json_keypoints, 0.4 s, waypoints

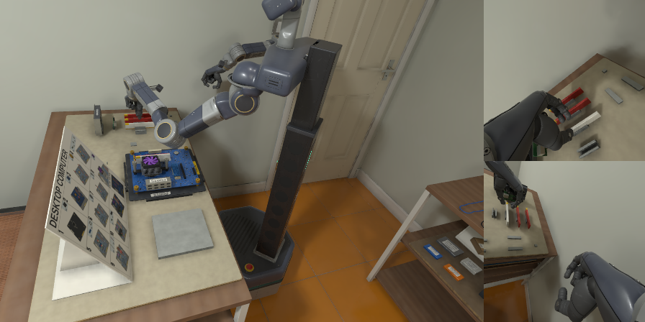R 422 -194 182, 0 0 -100, 100 0 0, 9, tips 17 30 107, 18 65 108, 7 43 74, -10 41 66, -21 39 59. L 628 117 87, -1 0 -100, -70 71 1, 18, tips 15 -31 124, 24 -63 126, 7 -63 126, -10 -40 66, -21 -39 59. Base. Camera -254 1107 797, 26 -77 -58, -90 -41 14
{"right": {"points": [422.2, -194.4, 302.3, 407.8, -194.1, 182.3, 436.5, -194.2, 182.3], "thumb": [17.1, 30.2, 106.5], "index": [17.8, 64.6, 108.0], "middle": [6.7, 43.1, 74.3], "ring": [-9.8, 40.6, 65.8], "little": [-21.1, 39.4, 59.2]}, "left": {"points": [628.7, 116.3, 206.8, 614.4, 130.0, 87.0, 640.9, 103.2, 86.7], "thumb": [14.7, -30.6, 124.3], "index": [24.0, -63.4, 125.5], "middle": [6.6, -63.3, 125.6], "ring": [-9.8, -40.5, 66.2], "little": [-21.4, -39.1, 59.4]}, "base": [0.0, 0.0, 0.000]}

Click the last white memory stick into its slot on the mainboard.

{"right": {"points": [421.7, -193.8, 302.6, 407.2, -193.6, 182.6, 436.1, -193.6, 182.6], "thumb": [17.2, 30.1, 106.6], "index": [18.2, 65.3, 107.9], "middle": [6.7, 43.1, 74.4], "ring": [-9.8, 40.6, 65.5], "little": [-21.6, 39.5, 58.3]}, "left": {"points": [631.1, 114.8, 165.2, 617.7, 128.2, 45.3, 644.2, 101.5, 45.2], "thumb": [14.8, -30.6, 124.3], "ring": [-9.8, -40.5, 66.3], "little": [-21.3, -38.7, 59.1]}, "base": [0.2, 0.1, 0.000]}
